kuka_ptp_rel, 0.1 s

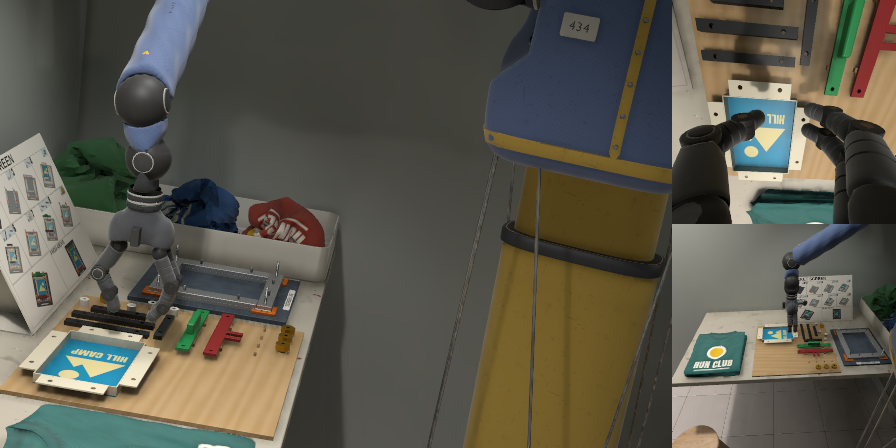R joints 54 80 -86 101 -60 -11 -1, 522 -654 98, 0 1 -100, -31 95 1, 50, tips 0 -37 176, 15 35 178, -15 36 178. Torso joints 945. Camera 2032 233 803, -90 -33 -28, -38 91 15

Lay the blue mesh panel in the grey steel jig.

PTP_REL {A1 0.50, A2 -1.81, A3 0.63, A4 -2.99, A5 -0.92, A6 0.59, A7 -1.04}
GRIP(50.0)
